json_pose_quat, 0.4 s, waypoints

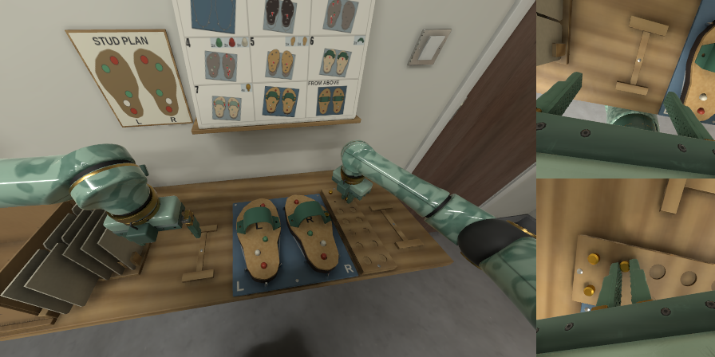R 595 -280 28, 14 -21 -97, -84 -55 0, 13. L 386 222 138, 14 1 -99, 15 -99 1, 110. Base. Head 0 43. Camera 176 0 507, 74 0 -68, 0 -100 0
{"right": {"position": [0.595, -0.280, 0.028], "rotation": [0.059, 0.872, -0.473, 0.113], "gripper": 0.013}, "left": {"position": [0.386, 0.222, 0.138], "rotation": [0.000, -0.995, -0.073, -0.072], "gripper": 0.110}, "base": [0.000, 0.000, 0.000], "head": [0.000, 0.743]}

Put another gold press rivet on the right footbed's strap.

{"right": {"position": [0.591, -0.278, 0.051], "rotation": [0.060, 0.870, -0.477, 0.112], "gripper": 0.000}, "head": [-0.002, 0.743]}
